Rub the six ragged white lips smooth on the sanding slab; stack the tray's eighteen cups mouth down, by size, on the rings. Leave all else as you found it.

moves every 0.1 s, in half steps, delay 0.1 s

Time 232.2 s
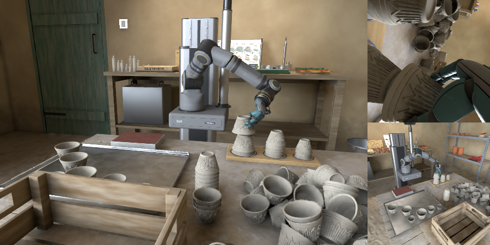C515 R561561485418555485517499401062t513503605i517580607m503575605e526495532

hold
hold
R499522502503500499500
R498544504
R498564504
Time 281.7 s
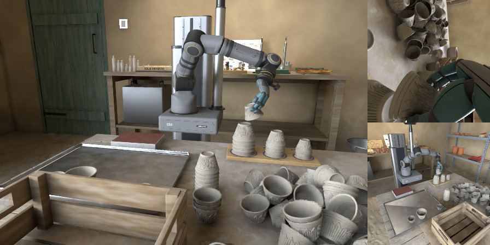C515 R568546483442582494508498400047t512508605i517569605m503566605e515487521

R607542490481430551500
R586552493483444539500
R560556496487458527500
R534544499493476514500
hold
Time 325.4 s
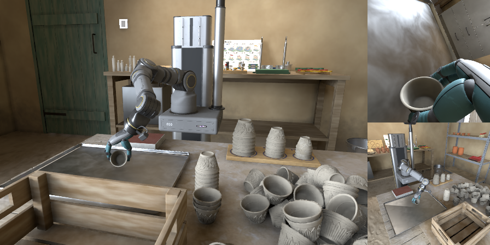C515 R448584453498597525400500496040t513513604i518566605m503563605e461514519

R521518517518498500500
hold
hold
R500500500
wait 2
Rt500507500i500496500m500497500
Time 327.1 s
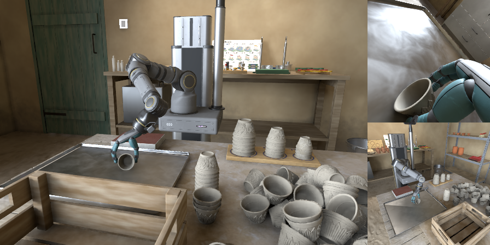C515 R451587456499599484400498495055t513506604i518573605m503573606e451509531

R505510516399498492500e448520583
R506510514408498492500e457540566
R506506510423498493500e464550551
R504504504447498494500
hold
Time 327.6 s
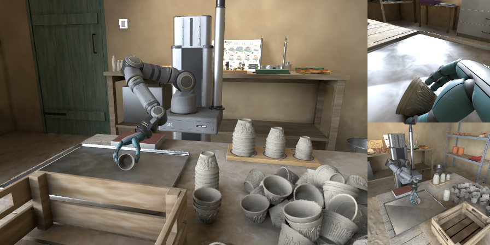C515 R452588457503570429400499495055t513506604i518573605m503573606e441512547

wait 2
R500498500
hold
Rt500506500i500495500m500495500
hold
Ri500495500m500495499
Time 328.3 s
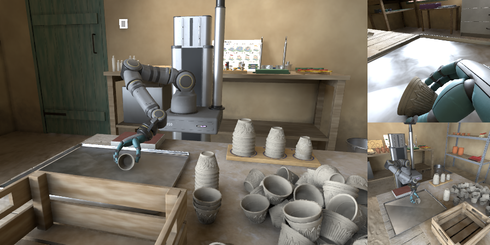C515 R452587457504564423400500495053t513507604i518572605m503573606e439515549

Rt500505500i500495500m500494499
Rt500504500i500495500m500495500
Rt500499500i500499500m500495500
Ri500501500m500495500
Rm500495500
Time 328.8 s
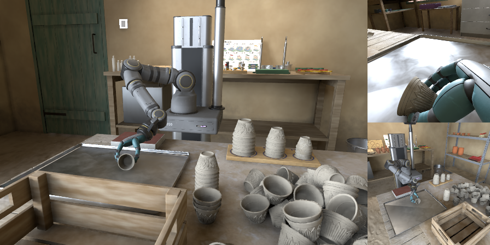C515 R452587457504564423400500495041t513511605i518566605m503564605e439515549

Rm500498500
Rt500507500i500496500m501500500
Rt500513499i500493499m500499499
Rt501516498i500491499m500497499
R503486499t501513498m500495499
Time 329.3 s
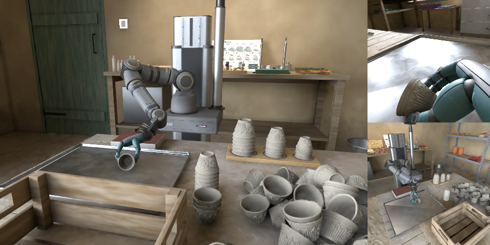C515 R452587457504564423400500495039t513512605i518566605m504562605e439515549

R507460499503496499500t501514498i500490499m500493499
R523424498509488500500
R547390494517474502500e525404530
R574372490527462504500e539386530
R600372487534450508500e551384527
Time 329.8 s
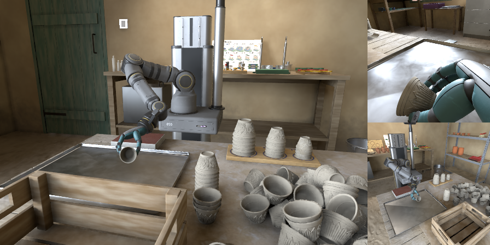C515 R455578457508567426401500490038t513513605i518565605m503561606e441507551

R619382485539440511500e561392517
R631394484542434514500e565408503
R638404483544432519500e562430488
R643412481542430523500e554452471
R647420483540428528500e547470454
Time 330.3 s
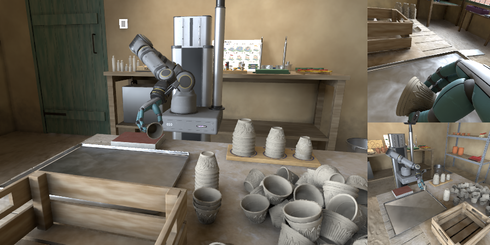C515 R478555455525585453412500453038t513513605i518565605m503561606e452486554

R650428485538428532500e546482438
R652436490535428537500e551490427
R653444493532428540500
R655454498528428543500
R658462505524426545500
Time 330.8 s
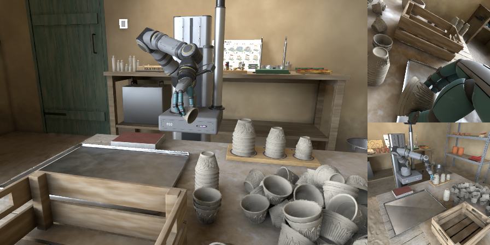C515 R508542453518598488445500417038t513513605i518565605m503561606e463482542

R660470510519426547500
R662476515514426549500
R662486520507428550500
R664494525502428550500
R663502531496428549500
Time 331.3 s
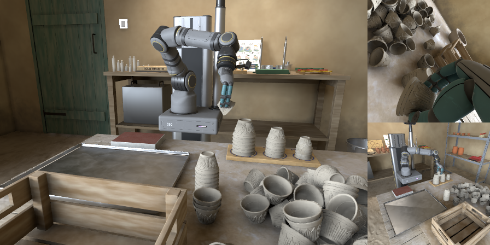C515 R539536456486599503492502400038t513513605i518565605m503561606e482482527

R663510536491428549500e612522462
R662518542486430547500e613526471
R660526546481430547500e613530478
R659534549477430542500e613532489
R655540552473430540500e609534496
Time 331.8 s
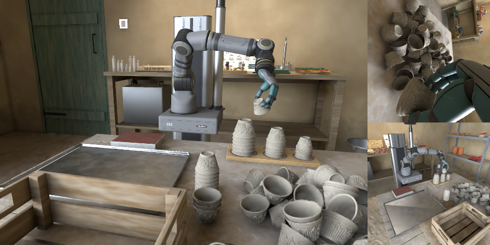C515 R567537461458590486535502406038t513513605i518565605m503561606e505486520

R652548553471432537500
R649558551467432535500
R639572548465436530500
R625584544468442524500
R599590535473454518500
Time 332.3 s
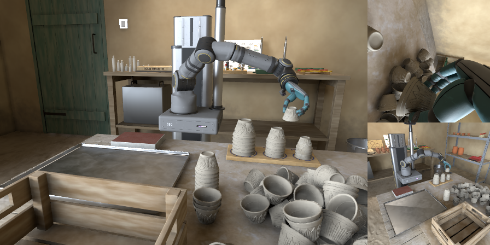C515 R600547471451567444576502436038t513513605i518565605m503561606e526494520

R566588524481468511500
R536570513489482504500
R515544505496490500500t502514498i499491499m501494498
R504518502498496499500
hold
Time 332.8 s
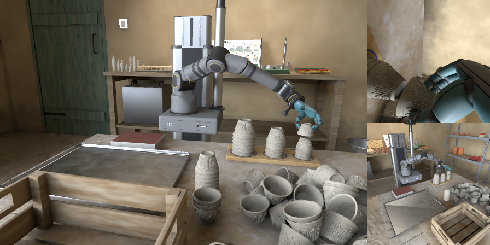C515 R615562475460555426588501453038t513513605i518565605m503561606e537503522

R498500499
Re496508494
hold
hold
hold
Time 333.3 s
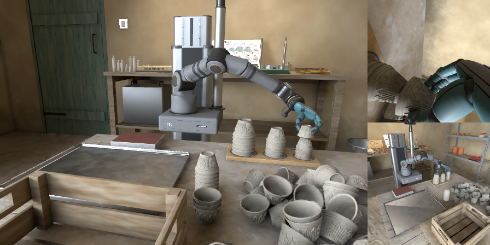C515 R615563475461555426589501454037t514513605i518564606m504561605e537504521

R498524499
R501546498
R501558498
R500548500
R499530502t499515497
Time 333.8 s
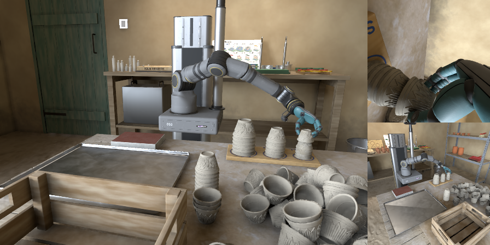C515 R615569475461555426589501454037t514513605i518564606m504561605e538507520

R497514501
hold
hold
R498500499t501511499i500493499m500496499
R500498500t500504500i500498500m500498500
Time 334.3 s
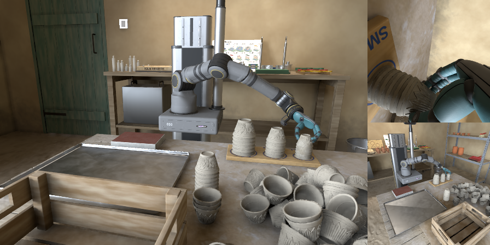C515 R615573475461555426589501454038t512512605i518564606m504561605e539509520

Rt500499500i500501500m500501500
R501494503t500499500i500502500
R505476512t500499500i500502500m500502500
R511452523t500498500i500502500m500503500
R523420545t500495500i500505500m500507500
R531398560t500490500i500510500m500513500
R534390570t500493500
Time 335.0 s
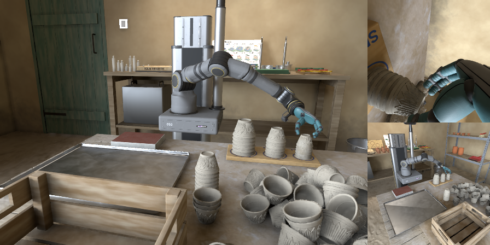C515 R616569477461555426589501454044t512510605i518567606m504564606e539506522

R534396570e515468532
R531414560
R523434545
R513460529
hold
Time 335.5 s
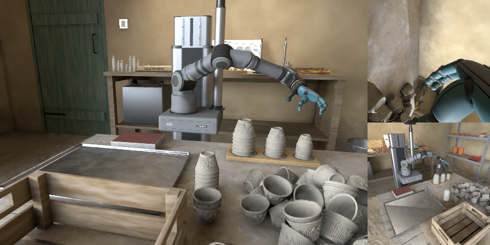C515 R623549490461555426589501455062t512502605i518577606m504576606e542499528

R502492505
hold
Ri500499500
hold
hold
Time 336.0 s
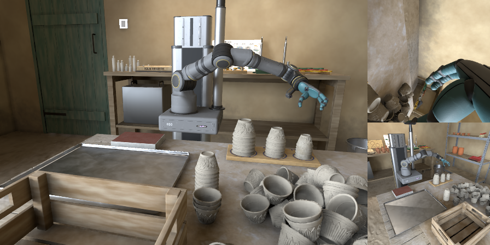C515 R624545493461555426589501454062t512502605i518577606m504576606e542498529

hold
R496498498
hold
hold
hold
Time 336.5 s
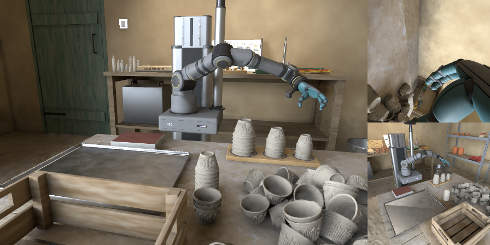C515 R624545493461555426589501454062t512502605i518576606m504576606e542498529

done
